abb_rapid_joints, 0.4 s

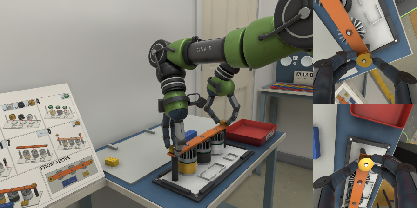R joints -30 -14 98 -9 -51 -165, 386 -71 105, -10 -4 -99, -95 -31 11, 24, tips 0 -21 143, 12 21 146, -12 20 145. L joints -7 -7 92 -17 -114 -32, 384 205 104, 8 -6 -99, -81 58 -10, 31, tips 0 24 145, 12 -24 147, -12 -24 147. Torso joints 844. Base. Camera 2 701 375, 64 -73 -24, -75 -66 -4
T_ROB_R: MoveAbsJ [-29.5,-13.7,98.3,-9.2,-51.0,-165.0], vmax, fine, tool0;
T_ROB_R: g_MoveTo 24.2;
T_ROB_R: Set_thumb [0.0,-20.9,143.1];
T_ROB_R: Set_index [11.5,21.2,146.0];
T_ROB_R: Set_middle [-11.5,19.5,145.2];
T_ROB_L: MoveAbsJ [-6.8,-6.6,91.7,-17.1,-114.1,-31.6], vmax, fine, tool0;
T_ROB_L: g_MoveTo 31.0;
T_ROB_L: Set_thumb [0.0,24.2,145.5];
T_ROB_L: Set_index [11.5,-23.6,146.8];
T_ROB_L: Set_middle [-11.5,-24.0,146.8];
Set_torso [843.9];
Set_base [0.0,0.0,0.0];

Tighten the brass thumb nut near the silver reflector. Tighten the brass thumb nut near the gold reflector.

T_ROB_R: MoveAbsJ [-29.3,-13.7,98.3,-8.7,-50.9,-165.6], vmax, fine, tool0;
T_ROB_R: g_MoveTo 25.7;
T_ROB_R: Set_thumb [0.0,-20.8,145.2];
T_ROB_R: Set_index [11.5,22.2,146.0];
T_ROB_R: Set_middle [-11.5,22.6,146.3];
T_ROB_L: MoveAbsJ [-6.8,-6.5,91.5,-16.9,-114.2,-31.6], vmax, fine, tool0;
T_ROB_L: g_MoveTo 20.5;
T_ROB_L: Set_thumb [0.0,18.6,145.8];
T_ROB_L: Set_index [11.5,-17.9,147.0];
T_ROB_L: Set_middle [-11.5,-18.0,146.9];
Set_base [0.1,-0.1,0.0];
